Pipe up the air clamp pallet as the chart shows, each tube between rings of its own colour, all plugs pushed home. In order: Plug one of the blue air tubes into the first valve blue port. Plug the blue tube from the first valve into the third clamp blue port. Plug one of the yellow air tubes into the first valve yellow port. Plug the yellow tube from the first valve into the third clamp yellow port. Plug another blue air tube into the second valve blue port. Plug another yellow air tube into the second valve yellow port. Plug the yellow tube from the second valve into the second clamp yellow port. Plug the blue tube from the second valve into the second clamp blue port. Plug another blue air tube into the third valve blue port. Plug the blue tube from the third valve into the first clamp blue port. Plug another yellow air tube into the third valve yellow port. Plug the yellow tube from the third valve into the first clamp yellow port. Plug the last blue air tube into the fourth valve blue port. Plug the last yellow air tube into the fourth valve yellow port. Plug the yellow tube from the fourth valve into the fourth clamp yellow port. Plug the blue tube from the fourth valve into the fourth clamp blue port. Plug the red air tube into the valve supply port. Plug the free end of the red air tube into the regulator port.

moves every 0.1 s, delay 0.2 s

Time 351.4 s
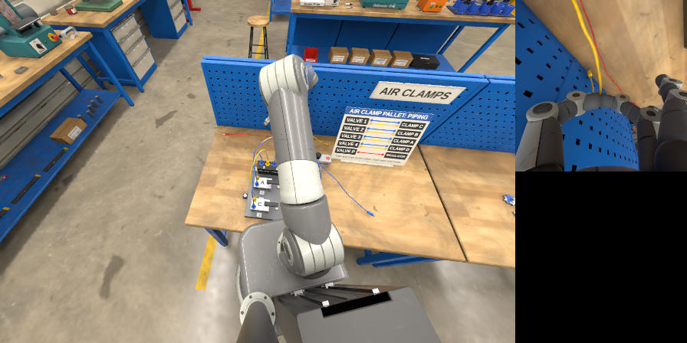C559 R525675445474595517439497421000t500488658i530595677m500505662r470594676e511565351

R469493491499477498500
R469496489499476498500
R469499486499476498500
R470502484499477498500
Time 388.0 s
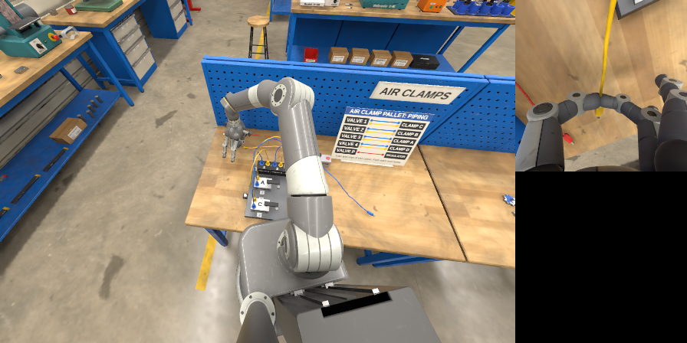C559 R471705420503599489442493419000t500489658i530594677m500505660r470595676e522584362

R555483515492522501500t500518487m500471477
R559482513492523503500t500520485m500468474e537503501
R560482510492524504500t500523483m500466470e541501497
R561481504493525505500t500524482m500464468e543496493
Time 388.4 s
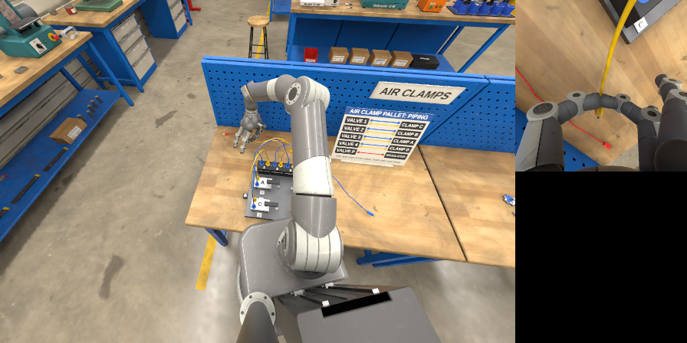C559 R494698426495598478420483442000t500489658i530594677m500505660r470595677e536584362

R560481499494525505500m500464467e546491487
R560481493495525506500
R560481489495526506500
R559481485495526506500
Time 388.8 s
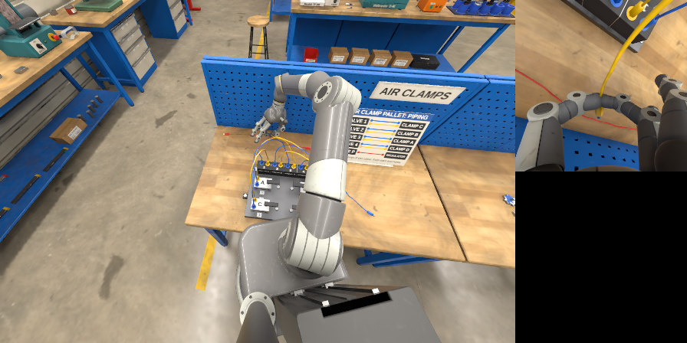C559 R521689426478594475406472479000t500489658i530594677m500505660r470595677e556580357

R558482483495526506500
R557482480494527507500
R557482478494527508500
R556481475494526508500
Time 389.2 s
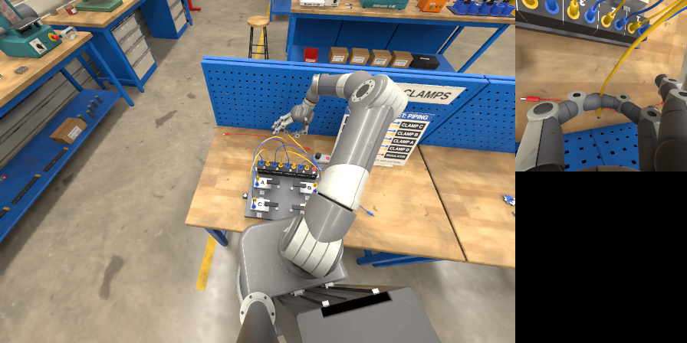C559 R546681419459589481409463521000t500489658i530594677m500505660r470595677e576573344

R554481471494526508500
R550481467494526509500
R547481463495527510500
R543482457495527511500
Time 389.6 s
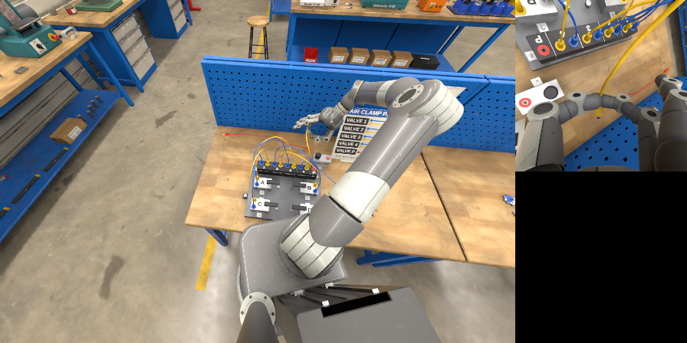C559 R570672406443582494431456558000t500489658i530594677m500505660r470595677e591566327

R538483451494526512500
R529486447495526513500
R521488443495526513500
R512491439495525514500
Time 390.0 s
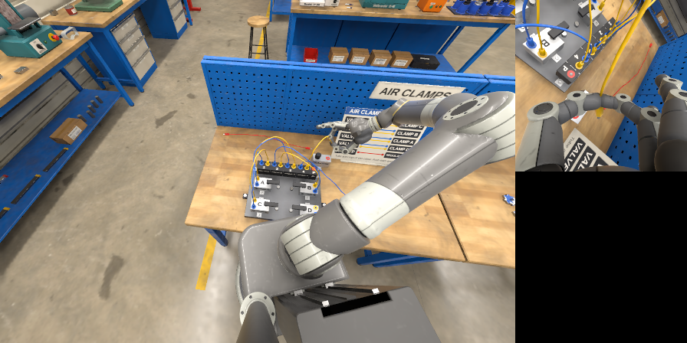C559 R586665386431571515469453583000t500489657i530594677m500505660r470595677e599557304

R503496437496524516500
R494503437497524517500e498488454
R487509439497524518500e493489471
R480516444497523519500e497496490
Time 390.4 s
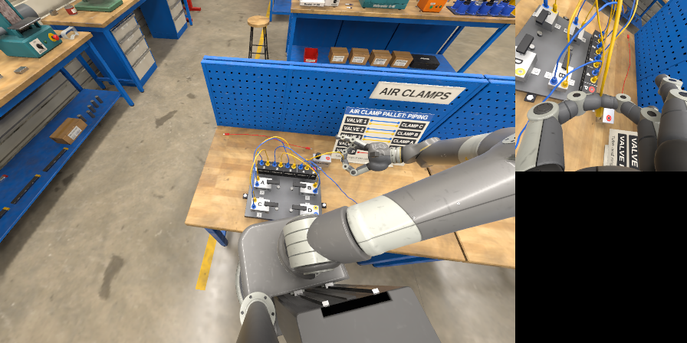C559 R588663359427556540514456589000t500489657i530594677m500505660r470595677e598549281

R475524450497522520500e507507501
R472533458495521521500t500524482e521522501
R470539465494520521500e531536502
R471539475494516519500e533542501
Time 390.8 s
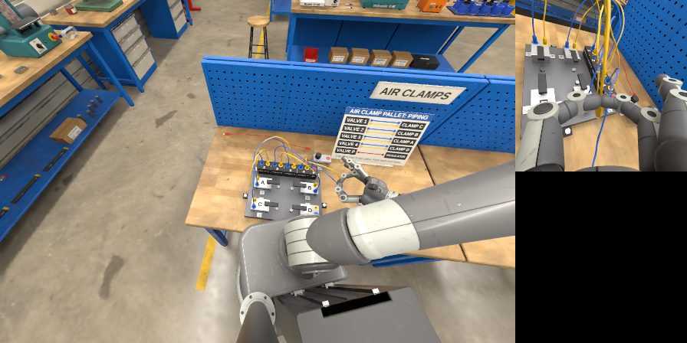C559 R578672337432537563556471577000t500489657i530594677m500505660r470595677e602552278

R474535485494512516500e530543497
R480527492495509512500
R486519496496506508500
R493510499497503504500
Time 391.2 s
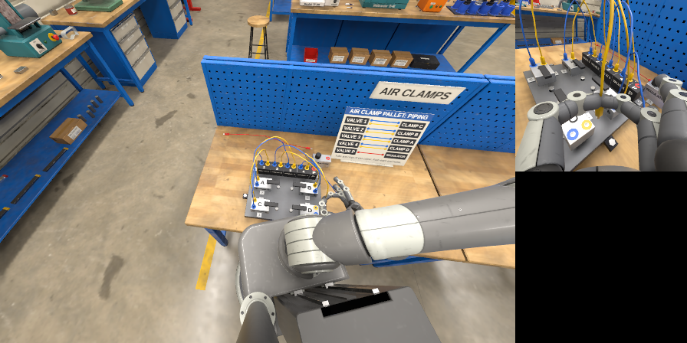C559 R567687329439525575576494564000t500489657i530594677m500505660r470595677e615571276

hold
R499500500
hold
hold
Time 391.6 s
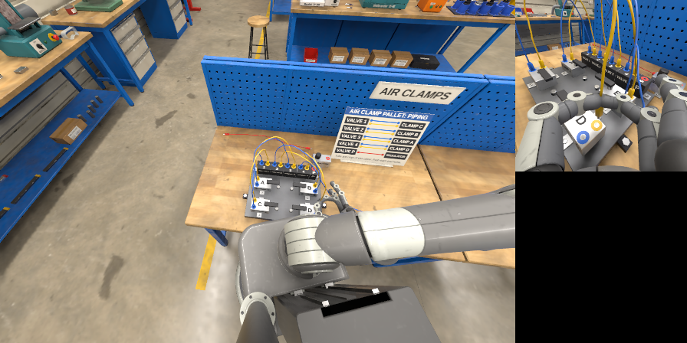C559 R566690329440525576578499562000t500489657i530594677m500505660r470595677e617575276

R501503498e501503503
R502506496e502507505
R502507495501500500500e504508506
R502507496e504508507
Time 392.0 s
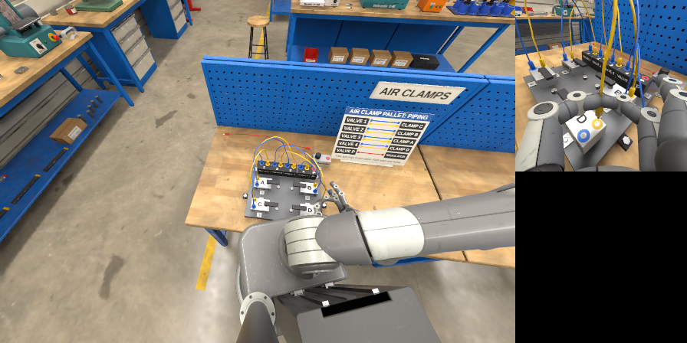C559 R566691328440525576578498562000t500489657i530594677m500505660r470595677e617576277

R500507499
R498506502
R498505503
R499505502
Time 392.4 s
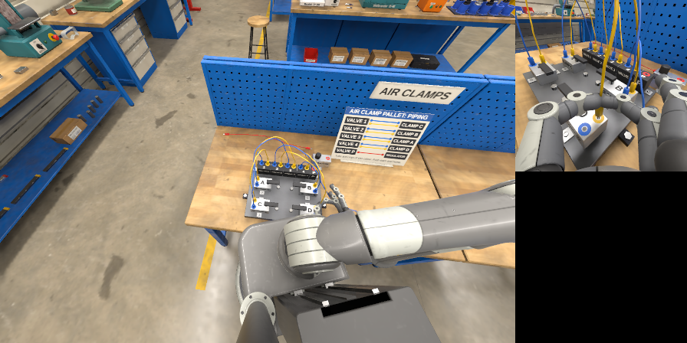C559 R566694327440524576578498562000t500489657i530594677m500505660r470595677e619579279

R499505501
R499504501
R500504500
R501505500
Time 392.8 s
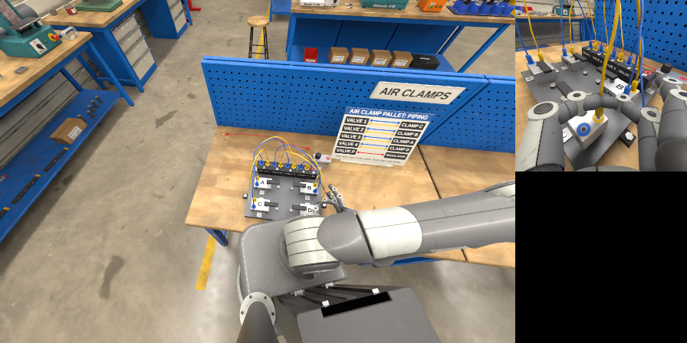C559 R565696328440524576578498562000t500489657i530594677m500505660r470595677e620582280

hold
R500502500
hold
hold
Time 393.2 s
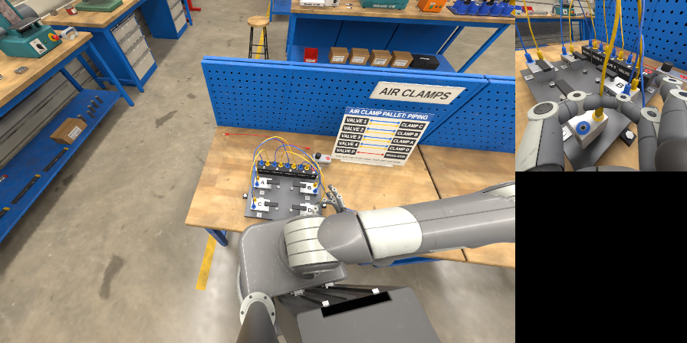C559 R566697328440524576578498562000t500489657i530594677m500505660r470595677e620582280

R500502500499500498500
R500503500499500496500
R500503500499500495500
R500504500499500495500
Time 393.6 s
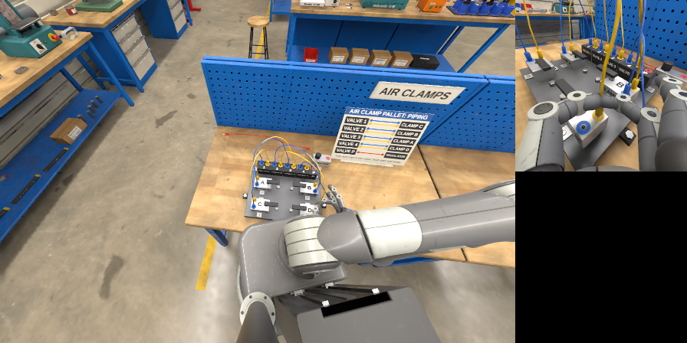C559 R566697328441527576578496562000t500489657i530594677m500505660r470595677e619581280

R500505500499500495500
R500505500499500495500
R501505500499500494500
R501506500499500494500
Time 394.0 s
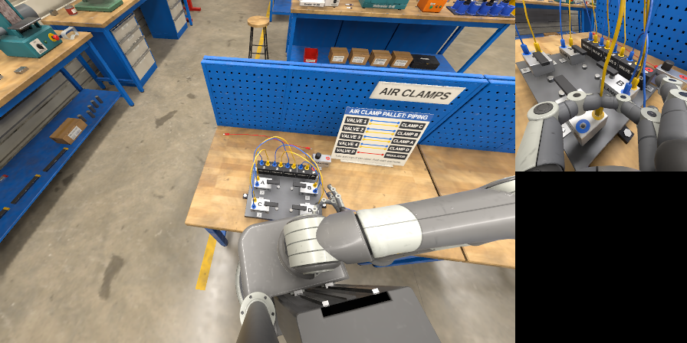C559 R565698328443532576578492562000t500489657i530594677m500505660r470595677e618578281

R501507500499500495500
R501507500500500496500
R501509500500500497500
R501512499
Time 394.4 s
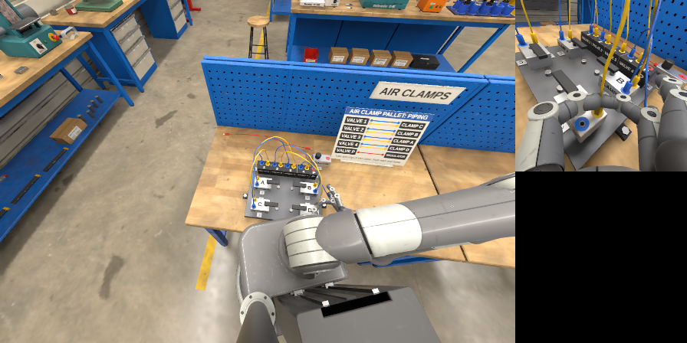C559 R565699328445537575577487562000t500490657i530594677m500506659r470595677e617576281

R502512499
R503512499t500522484m500464470
Rt500520486i500501499m500466474r500501499
Rt500519488i500503499m500469477r500502499
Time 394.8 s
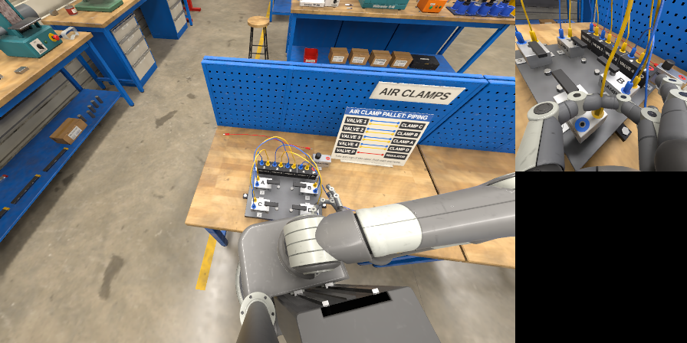C559 R565699329446537575577486562000t500490656i530594677m500506659r470595677e618576282

R503511499t500517489i500504498m500471479r500503498
R503508499t500510493i500510495m500480486r500510495
R503504499t500496499i500517490m500501497r500517491
R502501499t500486501i500516490m500516501r500522487
R502500499t500484502i500516489m500519501r500517488
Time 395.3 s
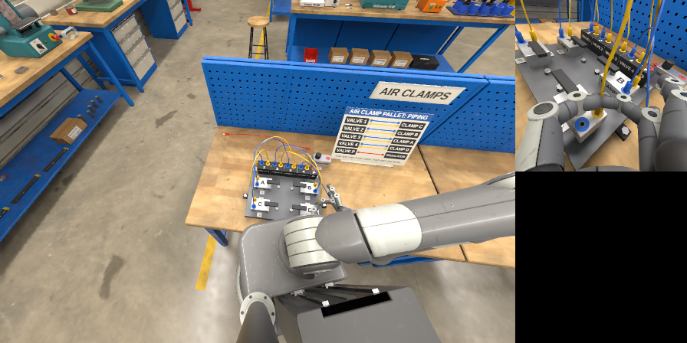C559 R565699328446538575577486562000t500489657i530601673m500506659r470601673e617575281

R501499499t500485502i500514489m500518502r500511491
R500498499t500493501m500508501r500507494
R504498494t500498500m500501500
R510498489t500501500m500498500
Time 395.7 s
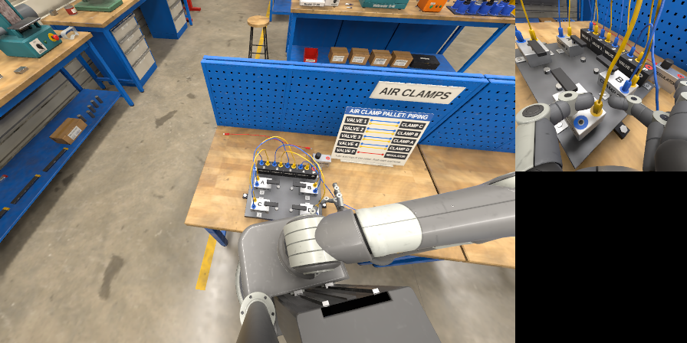C559 R566699328446538575577486562027t500474658i530621660m500525660r470621660e616575281

R520496484497498498500r500501499
R529493481493496495500
R539490482488495490500
R547488485483495486500
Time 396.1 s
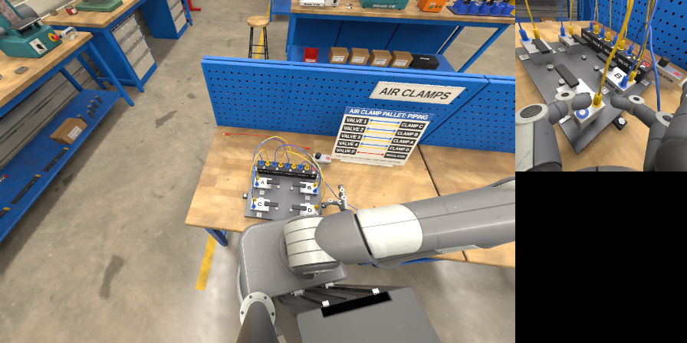C559 R572697322446541573575486564027t500474658i530624657m500524660r470624657e613568280

R551487491480496483500
R550489497479498481500
R550495504478499479500
R549501509478500479500
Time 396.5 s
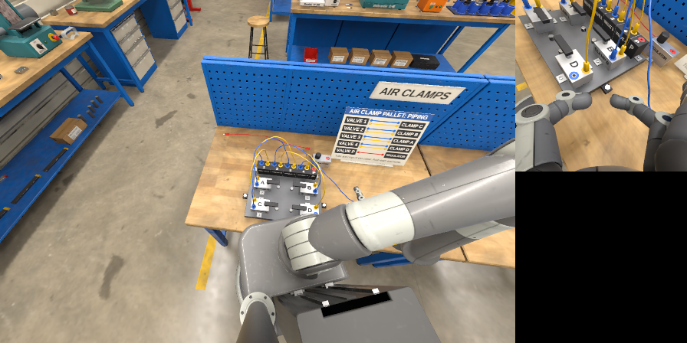C559 R593693316454569555568488572026t500474658i530624657m500524660r470625657e595549291

R547509513478501479500
R545516515478501478500
R542523516479501478500
R539528515479502478500
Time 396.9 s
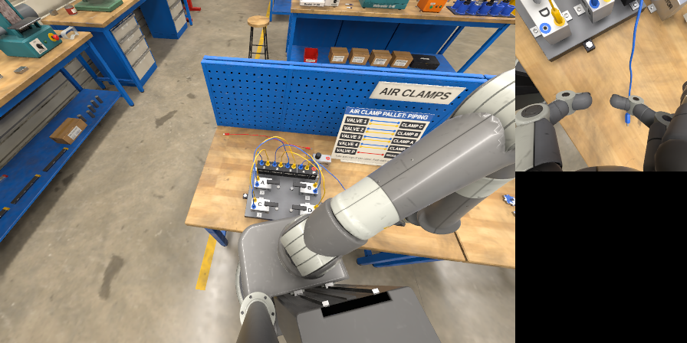C559 R615695319479594528566492575026t500474658i530624657m500524660r470625657e582544307

R534528513481502480500e483526554
R527525512484501483500e483529550
R519519508489500487500e484526541
R512513505493500490500e486520530
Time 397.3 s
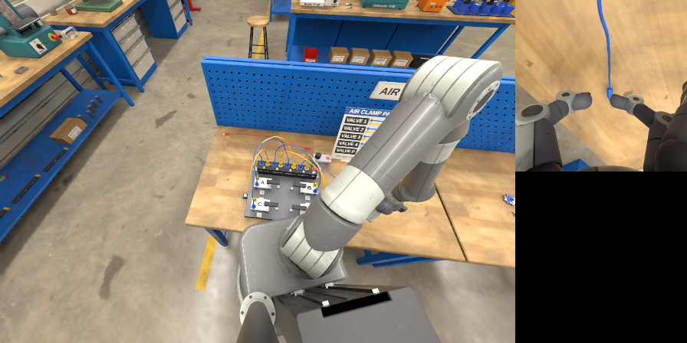C559 R632707324507600500566495575026t500474658i530624657m500524660r470625657e575554329

R505507502496500494500e491511516
R501503501
hold
hold
